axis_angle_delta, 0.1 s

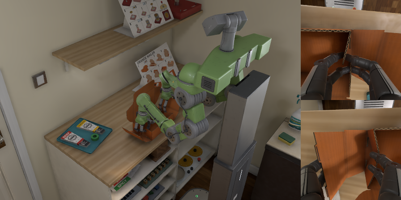R 477 -165 72, 1 -14 -99, -6 99 -14, 91, tips 18 -53 147, 18 54 146, -18 52 146, -18 -52 146. L 458 121 44, 6 -1 -100, -6 100 -1, 0, tips 18 -8 136, 18 -22 148, -18 -7 140, -18 7 139. Base. Camera -558 1215 1357, 53 -61 -58, -76 -65 0

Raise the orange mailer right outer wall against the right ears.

right position: 0.0 1.4 1.7; rotation: -1.00 0.06 0.00 3.1; gripper: 9.3; thumb: 0.0 0.0 0.0; index: 0.0 0.1 0.0; middle: 0.0 0.3 0.0; ring: 0.0 0.0 0.1
left position: -0.1 0.2 -1.0; rotation: 0.69 0.72 0.09 0.9; thumb: 0.0 -1.3 -1.1; index: 0.0 1.8 -0.5; middle: 0.0 1.1 -0.4; ring: 0.0 -1.0 -0.4
base: 0.0 0.0 0.0
